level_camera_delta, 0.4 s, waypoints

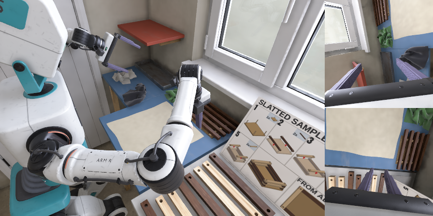R 121 533 523, 15 99 9, 84 -17 52, 40. L -163 404 896, 70 57 43, -49 82 -30, 128. Base. Camera 1452, 0 63 77, 100 1 0

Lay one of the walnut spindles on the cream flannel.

R523525549500500500497 L501501500500500500500 B501500501
